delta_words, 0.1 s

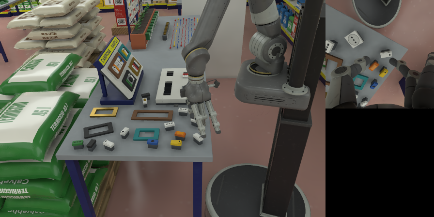R 96 671 931, 1 100 -3, 33 -3 -94, 54, tips 0 -39 176, 30 125 157, 0 38 178, -30 125 157. Base. Camera 773, -4 55 84, 100 7 0

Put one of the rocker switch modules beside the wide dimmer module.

R right 2 down 15 near 26 tipnear 1 ccw 12 open 1t500500500i500501500m500500500r500500500 B500500500
